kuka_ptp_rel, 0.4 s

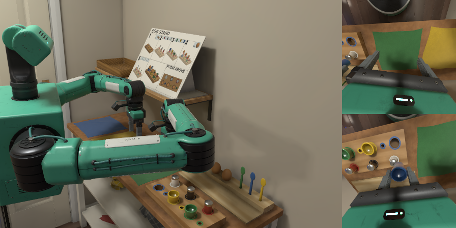R joints 95 20 -93 98 -87 87 -115, 555 -9 155, 1 0 -100, -22 98 0, 44. L joints 87 51 -80 125 93 -97 75, 460 200 178, 0 0 -100, 0 100 0, 110. Torso joints 590. Base. Camera 116 -977 741, 38 86 -35, 92 -39 3

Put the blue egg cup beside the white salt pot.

R: PTP_REL {A1 0.70, A2 3.71, A3 -1.20, A4 10.93, A5 -0.21, A6 -1.45, A7 7.11}
R: GRIP(36.9)
L: PTP_REL {A1 0.25, A2 -0.06, A3 0.18, A4 -0.14, A5 0.35, A6 -0.23, A7 -0.04}
SET_torso({t1 -3.0})
